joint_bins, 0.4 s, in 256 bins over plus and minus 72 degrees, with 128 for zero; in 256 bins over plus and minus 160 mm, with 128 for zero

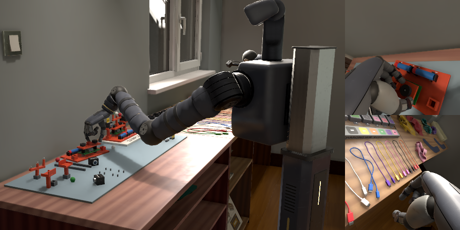R joints 64 66 -45 93 47 -92 49, 572 -498 211, -4 -8 -100, 81 -59 1, 13, tips 15 27 124, 15 66 126, 7 44 74, -10 40 66, -22 39 60. L joints 53 14 -20 64 -11 -99 66, 687 335 73, 0 0 -100, -43 -90 0, 18, tips 16 -24 124, 15 -70 126, 6 -43 74, -10 -40 66, -21 -39 60. Torso joints 609. Base. Camera -815 1218 551, 73 -65 -21, -66 -75 2

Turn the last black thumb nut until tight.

128 128 128 128 128 128 128 32 128 128 128 128 128 128 128 128 128 128 128 128 128 128 128 127 129 128 131 129 129 125 18 127 122 128 128 137 128 128 128 128 128 128 128 128 128 128 128 128 128 128
